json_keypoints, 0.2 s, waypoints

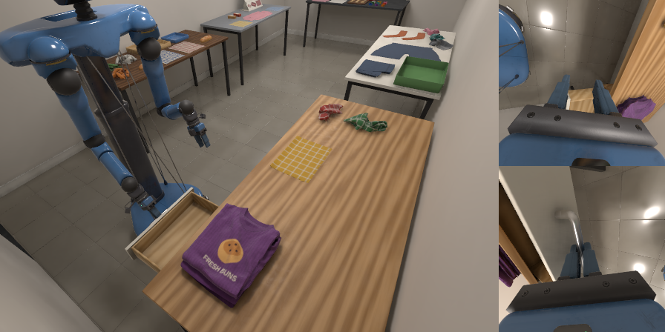R 419 -244 718, 64 2 -77, -76 -2 -64, 12. L 420 154 931, 37 -1 -93, 93 0 37, 45. Base. Camera 1275 -601 1798, -43 59 -68, 83 56 -4
{"right": {"points": [341.6, -246.6, 810.3, 430.9, -244.0, 728.7, 406.6, -244.6, 708.2]}, "left": {"points": [374.9, 155.3, 1042.3, 449.6, 153.9, 943.0, 389.6, 154.2, 918.9]}, "base": [0.0, 0.0, 0.000]}

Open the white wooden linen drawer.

{"right": {"points": [332.1, -247.1, 812.3, 418.9, -245.0, 728.5, 399.0, -245.4, 711.9]}, "left": {"points": [373.5, 155.3, 1042.9, 448.3, 153.9, 943.7, 388.3, 154.2, 919.5]}}
